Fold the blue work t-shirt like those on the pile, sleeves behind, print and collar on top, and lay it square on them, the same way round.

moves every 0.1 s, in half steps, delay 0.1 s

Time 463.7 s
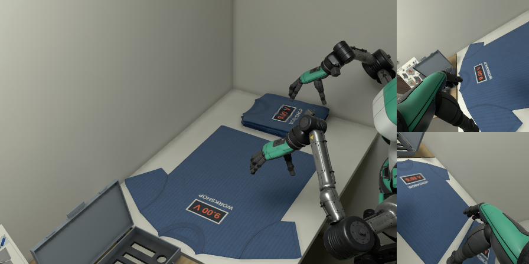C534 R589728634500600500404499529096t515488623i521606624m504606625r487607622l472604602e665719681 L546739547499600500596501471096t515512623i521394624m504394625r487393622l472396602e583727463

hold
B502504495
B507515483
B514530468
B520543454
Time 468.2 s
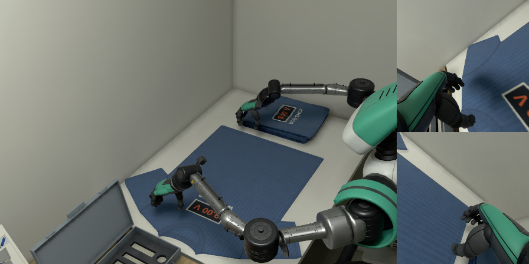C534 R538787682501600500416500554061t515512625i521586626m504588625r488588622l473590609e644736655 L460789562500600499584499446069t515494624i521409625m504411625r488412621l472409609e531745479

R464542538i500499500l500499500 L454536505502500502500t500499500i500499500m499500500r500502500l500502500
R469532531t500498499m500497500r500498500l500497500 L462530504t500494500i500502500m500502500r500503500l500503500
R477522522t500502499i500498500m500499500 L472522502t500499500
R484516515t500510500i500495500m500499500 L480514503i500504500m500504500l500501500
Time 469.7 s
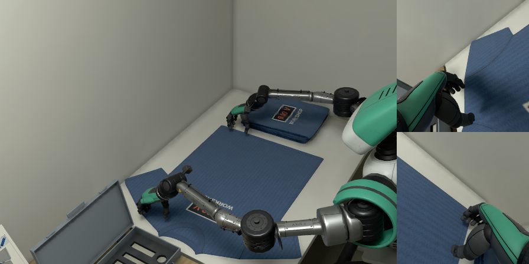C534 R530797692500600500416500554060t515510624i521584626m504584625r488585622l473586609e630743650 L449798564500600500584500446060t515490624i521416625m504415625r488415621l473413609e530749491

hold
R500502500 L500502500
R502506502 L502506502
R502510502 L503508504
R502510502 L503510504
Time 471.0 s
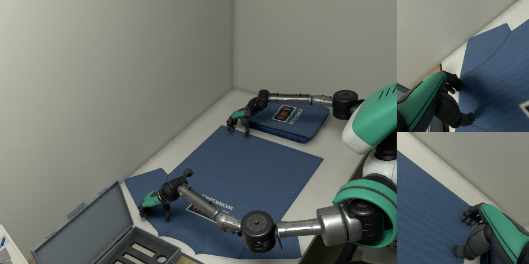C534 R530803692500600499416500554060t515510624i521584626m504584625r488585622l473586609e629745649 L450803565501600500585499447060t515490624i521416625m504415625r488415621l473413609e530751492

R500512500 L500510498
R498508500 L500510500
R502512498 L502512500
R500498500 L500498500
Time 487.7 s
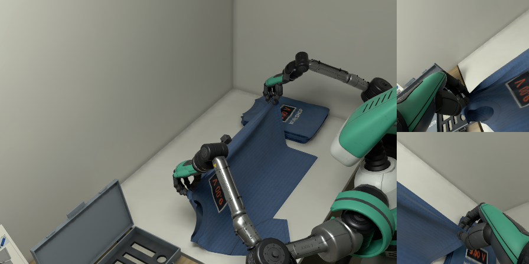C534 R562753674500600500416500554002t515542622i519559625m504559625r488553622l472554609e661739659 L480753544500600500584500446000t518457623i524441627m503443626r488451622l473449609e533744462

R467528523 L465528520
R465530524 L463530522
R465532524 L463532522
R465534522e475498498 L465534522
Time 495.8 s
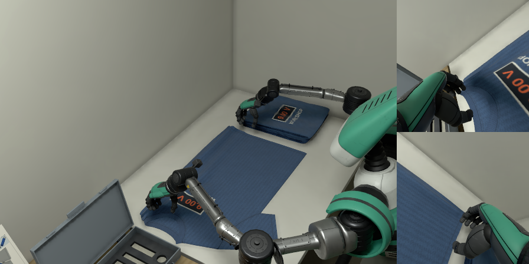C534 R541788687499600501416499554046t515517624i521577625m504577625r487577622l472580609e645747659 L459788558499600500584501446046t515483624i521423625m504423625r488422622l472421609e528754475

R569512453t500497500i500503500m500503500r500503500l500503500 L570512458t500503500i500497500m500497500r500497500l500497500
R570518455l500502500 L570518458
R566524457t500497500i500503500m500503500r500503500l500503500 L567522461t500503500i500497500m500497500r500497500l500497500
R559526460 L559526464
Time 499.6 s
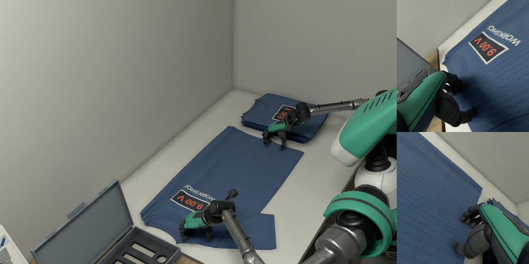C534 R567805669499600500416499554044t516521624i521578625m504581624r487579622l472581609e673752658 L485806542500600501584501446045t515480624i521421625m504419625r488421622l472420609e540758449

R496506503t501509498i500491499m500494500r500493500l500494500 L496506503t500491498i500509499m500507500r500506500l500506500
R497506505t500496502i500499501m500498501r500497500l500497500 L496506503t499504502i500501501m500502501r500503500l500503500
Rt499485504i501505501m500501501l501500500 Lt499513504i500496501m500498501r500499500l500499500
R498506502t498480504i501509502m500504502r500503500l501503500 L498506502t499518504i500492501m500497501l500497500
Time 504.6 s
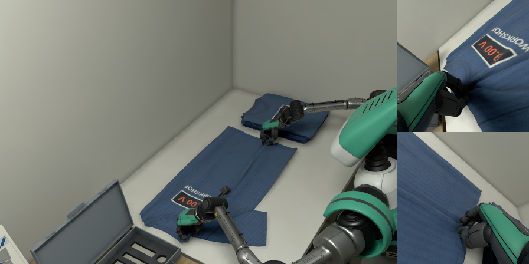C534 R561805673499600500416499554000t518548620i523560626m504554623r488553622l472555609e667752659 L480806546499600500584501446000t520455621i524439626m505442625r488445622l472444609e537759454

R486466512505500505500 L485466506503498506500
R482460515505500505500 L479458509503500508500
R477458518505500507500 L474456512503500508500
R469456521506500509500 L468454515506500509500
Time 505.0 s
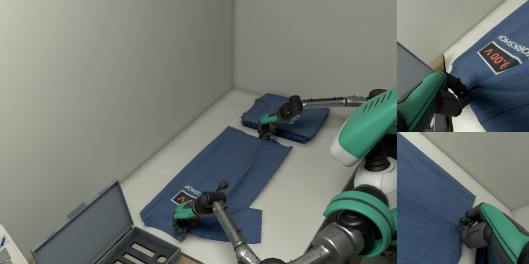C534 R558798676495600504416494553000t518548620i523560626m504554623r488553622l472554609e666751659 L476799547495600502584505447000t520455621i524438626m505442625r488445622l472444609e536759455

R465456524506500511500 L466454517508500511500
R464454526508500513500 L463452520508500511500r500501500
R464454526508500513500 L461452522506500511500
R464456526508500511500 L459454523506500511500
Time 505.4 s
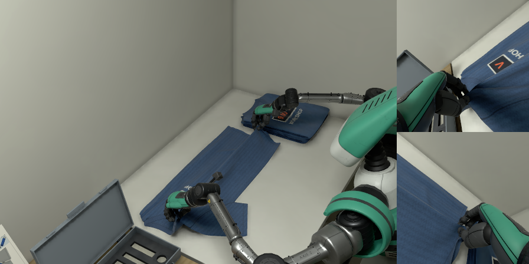C534 R550788681487599508416485553000t518548620i523560626m504555623r488553622l472554609e662750660 L468789552488599507584514447000t520455621i524438626m505442625r488446622l472444609e534758459

R461456524508500511500e474486500 L459456523508500513500l500501500
R461458524508500511500 L459456523508500513500e489488522
R462456526508500513500 L461456522508500513500
R462456526506500513500 L461454524508500513500
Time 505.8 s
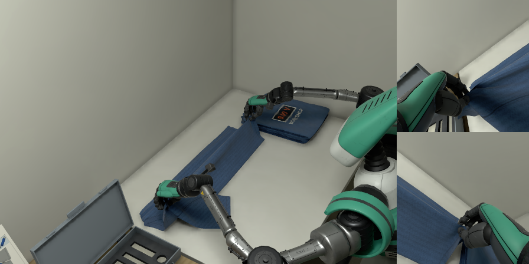C534 R542779686480597513418476552000t518548620i523560626m504555623r488553622l472554609e657748660 L459780557480597512582523448000t520454621i524438626m505441625r488446622l472445609e531757464

R464456526506500511500 L461458522508500511500
R461456524508500511500 L461456522508500511500
R463456524508500511500 L461456522508498511500i495524490
R463456524508502511500i496476490 L461454522506498511500
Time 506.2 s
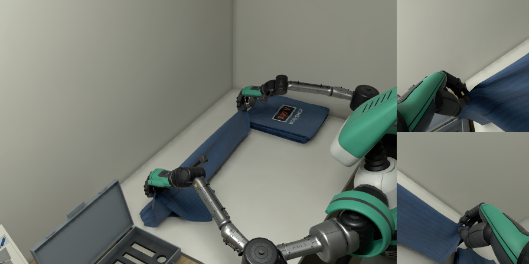C534 R533770692472594518420467550000t518548620i523560626m504555623r488553622l472554609e651746659 L451771562473595517580532449000t520454621i524438626m505441625r488446622l472445609e529755470

R464454526508502511500t502525486 L461454522506500511500t502472484
R461454524508500511500r500499500 L461456520508500511500m500510495
R463454524506500511500t501524486m501494498 L459454521508500513500
R463456524506500511500t501524486r500499500l500499500 L461456520506500513500r500501500
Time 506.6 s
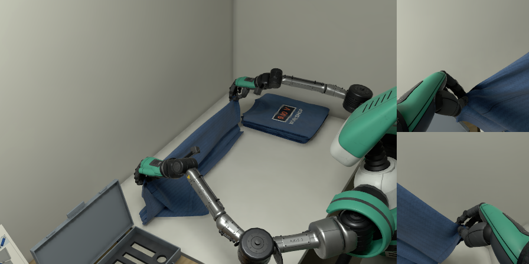C534 R525761697466591522423459549000t519550620i530558626m504553623r488552622l472554609e643745658 L442761567466592522578540451000t516454621i516438626m504441625r488446622l472445609e527753478

R465458524508500511500r500499500 L463458522506498511500
R467462523508500511500t501525485m500493497r500499500e466484489 L465460520507498509500
R471464521506500509500l500499500 L468466517506500509500
R476468516505500507500r500499500 L474470514505500507500
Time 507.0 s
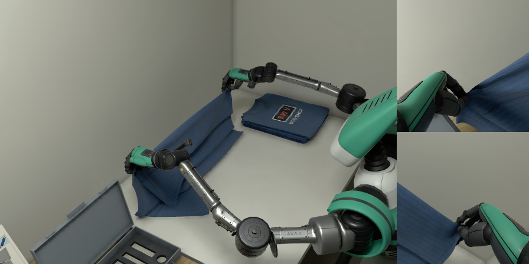C534 R518753702459587526426451547000t519550620i530558626m504553624r488551622l472553609e636742656 L435753572460588525574548453000t516454621i516438626m504441625r488447622l472445609e526750486

R481476511505500505500 L480476511505500505500
R485482510503500506500 L485482508503498506500
R491488507 L491488506
hold
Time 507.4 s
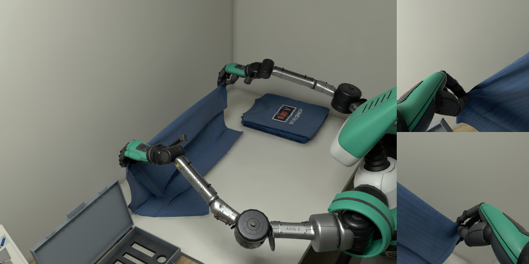C534 R514748705456585528428448545000t519551620i530558626m504553624r488550622l472552609e631741654 L430748575456586527573552455000t516454621i516438626m504441625r487447622l472445609e525748492

hold
L502498498
hold
hold
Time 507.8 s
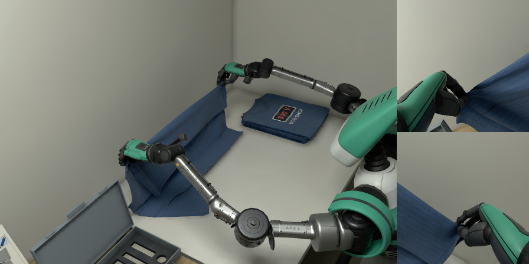C534 R513748705456585528428448545000t519551620i530558626m504553624r488550622l472552609e630741653 L430748575456586527573552455000t516454621i516438626m504441625r487447622l472445609e525748493

hold
hold
hold
hold
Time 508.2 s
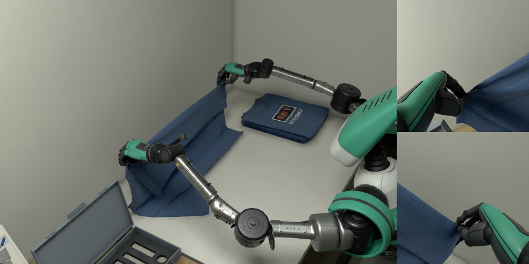C534 R513748705456585528428448545000t519551620i530558626m504553624r488550622l472552609e630741654 L430748575456586527573552455000t516454621i516438626m504441625r488447622l472445609e525748493

hold
hold
hold
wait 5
R508502497 L505502495
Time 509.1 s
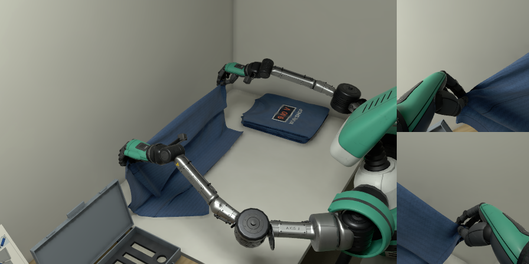C534 R513748705456585528428448545000t519551620i530558626m504553624r488550622l472552609e630741654 L430748575456586527573552455000t516454621i516438626m504441625r488447622l472445609e525748493

R513504494 L511504492502502502500e500502476
R520508489500502502500 L518508487
R524512486 L523510482
R530518483 L529518479
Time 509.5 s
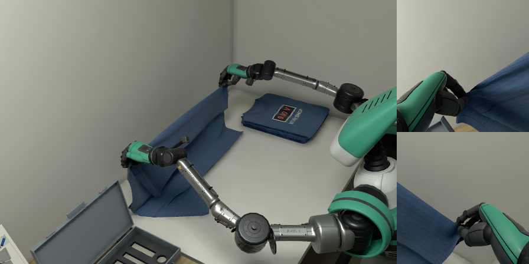C534 R516749703455585529429447546000t519551620i530558626m504553624r488550622l472552609e633741655 L433749573455585528572553454000t516454621i516438626m504441625r488447622l472445609e526749489

R533522481 L533520479
R535526478 L535524478500500500500
R537528478 L537526476
R537530478 L537528476
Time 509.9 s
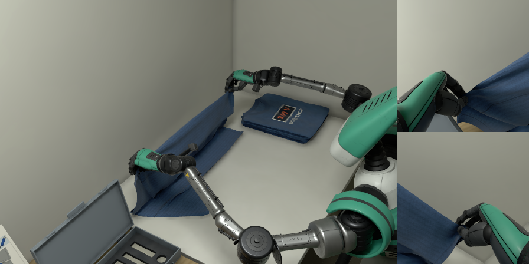C534 R523754699455584529429446546000t519551620i530558626m504553624r488550622l472552609e642744658 L439754569455585529571553455000t516454621i516438626m504441625r488447622l472445609e527752479

R537530478 L535530476
R535530478498500498500 L535530478
R535532478 L535532478
R533532479e537504502 L533532479
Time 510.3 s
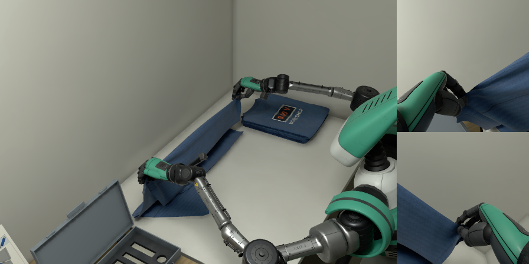C534 R530760695455585529429447546000t519551620i530558626m504553624r488550622l472552609e651747659 L447760565455585529571553455000t516454621i516438626m504441625r488447622l472445609e529756470

R533536479500500498500 L533532477
R533534481500498498500 L533534479498500498500
R533538481497498496500 L531538479
R532538483497500496500 L529538481
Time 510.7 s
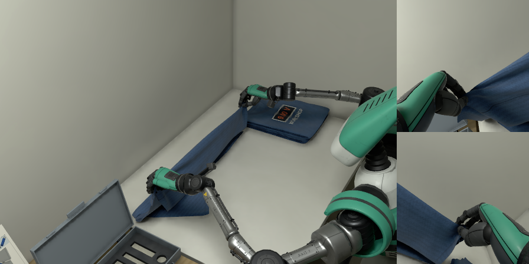C534 R537768691456585529428448546000t519551620i530558626m504553624r488550622l472552609e659749660 L453768560456585528572553454000t516454621i516438626m504441625r488447622l472445609e533758462

R531538481 L529538481500500498500
R531540481497500496500 L529538481497500496500
R530540483 L529540481497500496500
R528540485497500496500 L528540483497500496500
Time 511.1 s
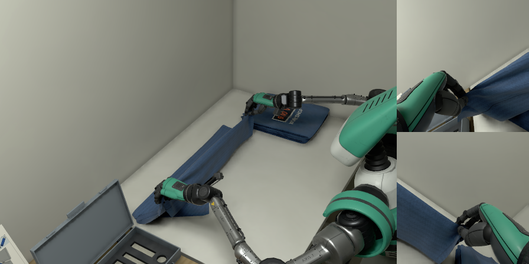C534 R543776687458586527427450547000t519551620i530558626m504553624r488550622l472552609e666751659 L459776556457586528572551454000t516454621i516438626m504441625r488447622l472445609e536759456

R526540484497500496500 L524540484497500496500
R522534486 L518534485497500496500
R517530489498500498500 L517530489497500496500
R513522494498500498500 L513522492
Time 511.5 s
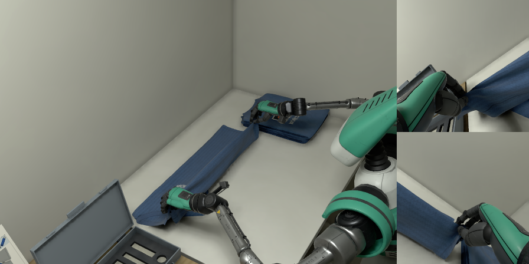C534 R548784684459587526426452547000t519551620i530558626m504553624r488550622l472552609e670753659 L464784553459587526573549453000t516454621i516438626m504441625r487447622l472445609e539760451

R509516494 L509516494500498498500
R504508497500500498500
hold
R500498500
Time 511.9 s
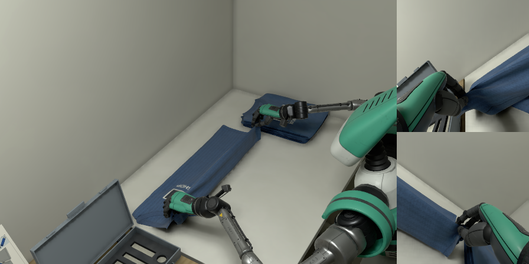C534 R549787683460588526426453548000t519551620i530558626m504553624r488550622l472552609e672754658 L466787552460588526574548453000t516454621i516438626m504441625r487447622l472445609e540760450

hold
R502498500
hold
hold
hold
hold
hold
hold
L500500498
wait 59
R506500497 L506502497
R511504494 L511504494
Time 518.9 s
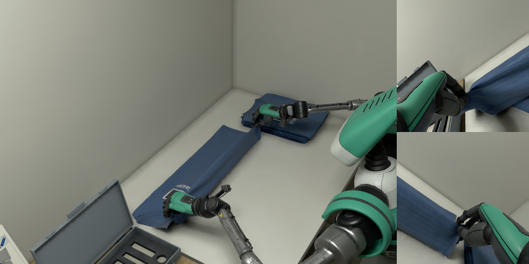C534 R549787683461588526426453548000t519551620i530558626m504553624r488550622l472552609e672754658 L466787552460588526574548453000t516454621i516438626m504441625r487447622l472445609e540760450

R519508489 L519508489498500498500
R524512486500498500500 L522512484
R524514484 L524516486
R520518487 L520518487
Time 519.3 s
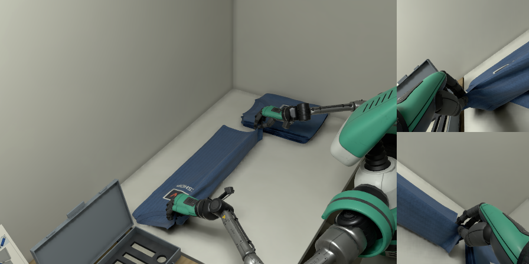C534 R552789681460588526426453547000t519551620i530558626m504553624r488550622l472552609e675754658 L469789550461588525575547453000t516454621i516438626m504441625r487447622l472445609e542759448

R517520489 L519520489
R517522489 L517524489
R515526490 L515526492
R513528490 L515526494
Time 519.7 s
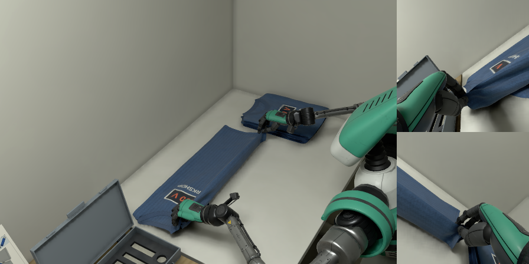C534 R556793678460588526425453547000t519551620i530558626m504553624r488550622l472552609e679754657 L473793548461588525575547453000t516454621i516438626m504441625r487447622l472445609e544759444

R511530492 L513530494
R509530493 L510530496
R507526493 L508526497
R503518495 L506518499
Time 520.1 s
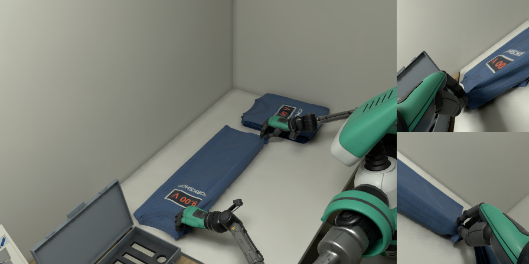C534 R558799676460588526425453547000t519551620i530558626m504553624r488550622l472552609e680755656 L475799547461588525575547453000t516454621i516438626m504442625r487447622l472445609e546760443

R502508498
hold
hold
hold
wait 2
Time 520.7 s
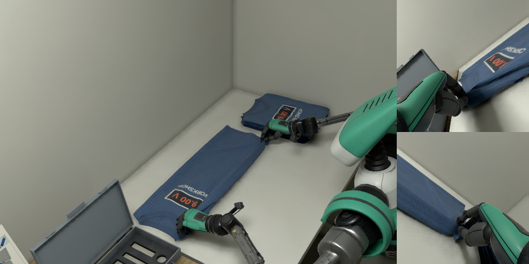C534 R559802676460588525425453547000t519551620i530558626m504553624r488550622l472552609e680756656 L476802546461588525575547452000t516454621i516438626m504442625r487447622l472445609e546760443

R508500497498500500500 L505500495
R513500494 L513500490
R517502493 L516500487500500502500
R517502491 L517500489
R515502492t500516491i490482493m500495498r500502500l500502500 L515502492t502480490i504521492m501508496r500499499l500499500
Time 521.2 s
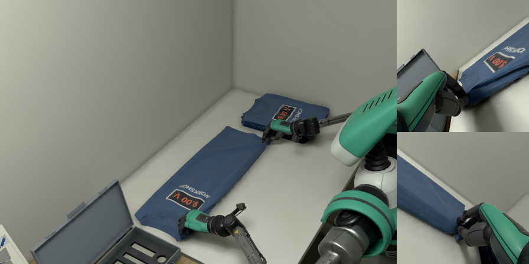C534 R561802675460588525425453547000t519551620i530558626m504553624r488550622l472552609e682755656 L478802545460588525574547453000t516454621i516438626m504442625r487446622l472445609e547759441

R511502494t497499500i491490496m500501500r500505500l500505500 L511502492t500498499i504512497m500503499r500496500l500495500
R511500494t497485504i493500499m500506501r500508500l499508500 L509502493t498511503i503504499m500499500r500494500l500494500
R511500494t498484505i497497499m500505502r500506500l500506500 L509500494t497513503i502502499r500495500l500494500
R511498494t497479505i497501499m500509502r500507500l500507500 L509498494t497514502i502498499m500496500r500495500l500495500
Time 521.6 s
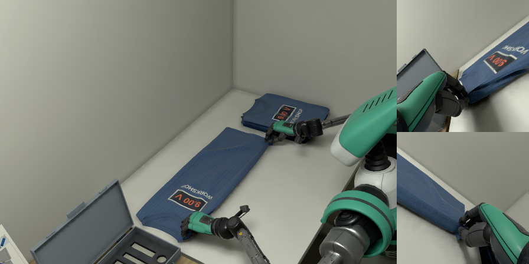C534 R563802673460588525425453547000t517548621i523561626m504554624r488555622l472557609e684755655 L480802543460588525574547453003t517458623i520440626m504441625r487443622l472441609e549758440

R511498492t499491502i499501500m500504501r500503500l501503500 L511498492t498508501i501498500m500498500r500498500l500497500
R513498492t500494500i500506500m500506500r500506500l501506500 L513498492t499505500i500495500m500495500r500495500l500495500
R515498492t500501499i500501500m500500499r500501500l500501500 L515498492t500501500i500497501m500498500r500497500l500497500
R515496490t500496499i500506500m500505500r500506500l500506500 L517496491t501503499i500495500m500495500r500494500l500495500
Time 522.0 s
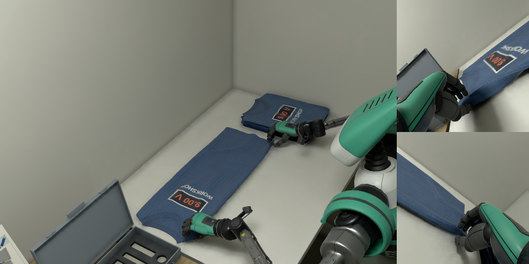C534 R566802672460588525425453547017t515530625i521561626m504563626r488562622l473564609e687754654 L483802542460588525574547453018t514471625i521438625m504438625r487438622l472435609e550756438

R515492490t500499500i500502500m500501500r500502500l500501500 L517492489t501501500i500498500m500498500r500498500l500498500
R517486489t500494500i500507500m500506500r500507500l500506500 L519486489t500505500i500495500m500495500r500495500l500495500
R519480489t500498500i500502500m500502500r500502500l500502500 L519480489t500502500i500497500m500498500r500498500l500498500
R519470489t500494500i500506500m500506500r500506500l500507500 L519470489t500505500i500494500m500494500r500494500l500494500
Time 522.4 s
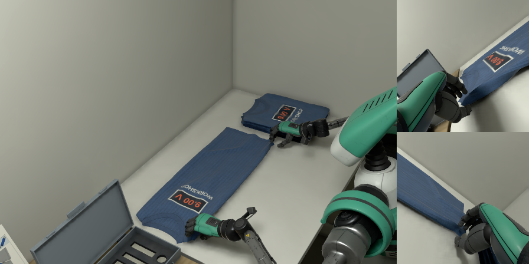C534 R569801670460588525425453547024t515527625i521566626m504566625r488567622l472568610e690753652 L486801540460588525574547453025t515474624i521433625m504433625r487433622l472431609e553754436

R517462489t500499500i500501500m500501500r500501500l500502500 L517462489t500502500i500498500m500498500r500498500l500498500
R513456492t500494500i500506500m500506500r500506500l500506500 L515458492t500506500i500495500m500494500r500494500l500494500
R509460493 L511460494
R506474497 L506474497
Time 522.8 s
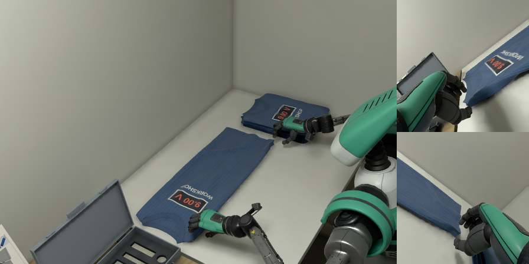C534 R572793667460588525425453547033t515523625i521571626m504571625r487572622l472574610e694751650 L489793538460588525574547453035t515478624i521428625m504428625r487427622l472425609e556750433

hold
hold
hold
hold
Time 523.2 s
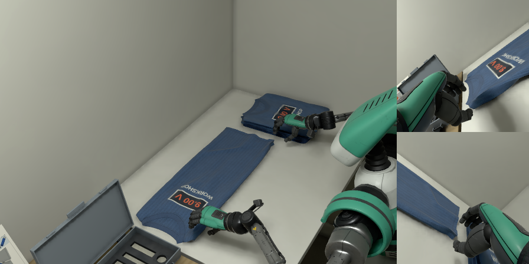C534 R573790667460588525425453547041t515519625i521575626m504575625r487575622l472577610e695751650 L490790537460588525574547453041t515481624i521425625m504425625r487424622l472422609e557749433

R498496500500498500500t500498500i500501500m500501500r500501500l500502500 L503496506498498498500t500501500i500498500m500499500r500499500l500499500
R494492499498496500500 L508494511t500502500i500497500m500498500r500498500l500498500
R490490500498494498500t500497500i500503500m500503500r500503500l500503500 L511490519500496498500t500503500m500498500l500498500
R488488500497492496500i500502500m500502500r500502500l500501500 L514488522499494496500i500498500m500498500r500498500l500498500
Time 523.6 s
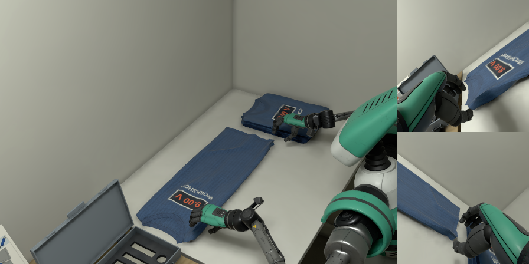C534 R572789667460589523424454546043t514518625i521576626m504576625r487576622l472579610e695751650 L491790539461589524575546453044t515483624i521423625m504423625r487423622l472421609e556750433

R484486499499490496500t501497500i500503500m500503500r500503500l500502500 L519486529499492494500t500502500i500498500m500498500r500498500l500498500
R480482499499488496500 L521484533501490494500t500502500i500498500m500498500r500498500l500498500
R478480499497486494500t500497500i500503500m500503500r500503500l500503500 L524482539501490494500t500503500i500498500m500498500r500498500l500498500
R476478500497484494500t500498500 L525478545499488494500i500498500m500498500r500498500l500498500e451522548
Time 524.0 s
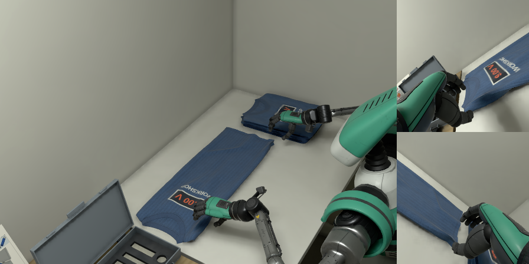C534 R568786667461590519420457541049t515515625i521579626m504579625r487579622l472581610e692751651 L495787545463590522580543458049t515485624i521421625m504421625r487420622l472418610e551754438

R474476500497482494500t500497500i500503500m500502500r500503500l500503500 L530476550499486492500t500502500i500497500m500498500r500497500l500497500e445522559
R472476500497482492500m500502500 L532476552501486492500t500502500m500498500
R470476501497482492500t500497500i500502500m500502500r500502500l500502500 L533478554501486492500t500503500i500498500m500497500r500498500l500498500
R469476499499480492500i500502500m500502500r500502500l501502500 L533478554501484492500i500498500r500498500
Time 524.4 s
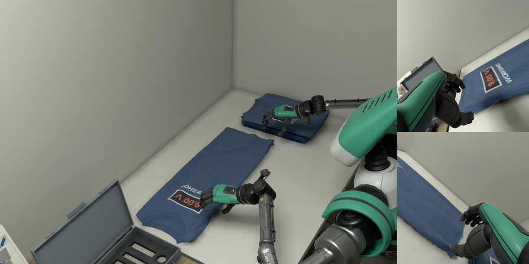C534 R563782667464593512413462531055t515512625i521582626m503582625r487583622l472585610e687752654 L501782555466592519586539466055t514488624i521418625m504418625r487418622l472415610e540759449

R471478498499480492500t500498500i500502500m501503500r500502500l501502500e464494514 L533478554501484492500t501503500i500498500m500497500r500498500l501498500
R469478499499482492500t500498500i500503500r500503500l500502500e461490512 L533480554501486492500i499498500r500498500
R469480499499482492500t500498500m500503500l500502500 L532482552503486491500t500502500i499497500m500498500r500497500l500498500
R471484496499480492500t500497500i500503500r500502500l500502499 L532482552503484491500t500502500m500498500l500498500
